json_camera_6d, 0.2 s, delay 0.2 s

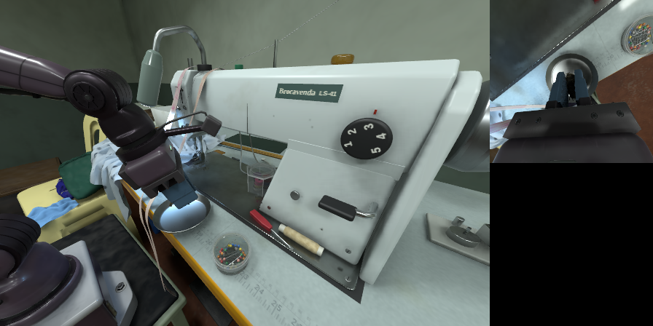R -109 56 295, 33 76 55, 40 42 -81, 14. Camera 236, 0 -89 -46
{"arm": {"position": [-0.109, 0.056, 0.295], "rotation": [0.854, -0.491, 0.170, 0.403, 0.417, -0.815], "gripper": 0.014}}

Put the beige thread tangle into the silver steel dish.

{"arm": {"position": [-0.109, 0.070, 0.302], "rotation": [0.855, -0.491, 0.170, 0.402, 0.418, -0.814], "gripper": 0.014}}
